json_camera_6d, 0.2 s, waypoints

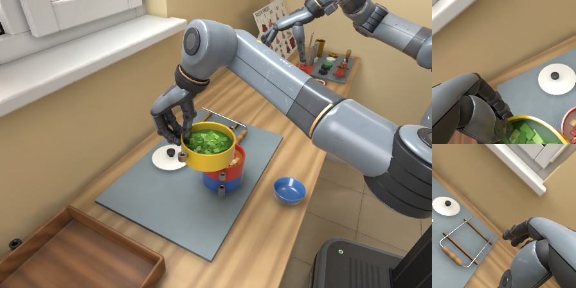R 197 -263 841, -3 78 63, -94 -24 26, 96, tips 17 -13 122, 29 106 124, 6 107 125, -18 107 121. L -75 -23 636, 18 80 57, 96 -1 -29, 0, tips 15 -39 123, 24 -52 124, 6 -53 125, -13 -46 120. Camera 619, 3 -78 -63
{"right": {"position": [0.197, -0.263, 0.841], "rotation": [-0.352, 0.578, -0.736, -0.935, -0.240, 0.259], "gripper": 0.096, "thumb": [0.017, -0.013, 0.122], "index": [0.029, 0.106, 0.124], "middle": [0.006, 0.107, 0.125], "ring": [-0.018, 0.107, 0.121]}, "left": {"position": [-0.075, -0.023, 0.636], "rotation": [0.225, -0.599, 0.769, 0.958, -0.007, -0.286], "gripper": 0.000, "thumb": [0.015, -0.039, 0.123], "index": [0.024, -0.052, 0.124], "middle": [0.006, -0.053, 0.125], "ring": [-0.013, -0.046, 0.120]}}

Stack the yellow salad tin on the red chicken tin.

{"right": {"position": [0.197, -0.263, 0.841], "rotation": [-0.353, 0.578, -0.736, -0.935, -0.241, 0.259], "gripper": 0.096, "thumb": [0.017, -0.013, 0.122], "index": [0.029, 0.106, 0.124], "middle": [0.006, 0.107, 0.125], "ring": [-0.018, 0.107, 0.121]}, "left": {"position": [-0.066, -0.047, 0.631], "rotation": [0.070, -0.613, 0.787, 0.979, -0.108, -0.171], "gripper": 0.000, "thumb": [0.025, -0.081, 0.096], "index": [0.022, -0.026, 0.109], "middle": [0.006, -0.037, 0.116], "ring": [-0.013, -0.043, 0.118]}}
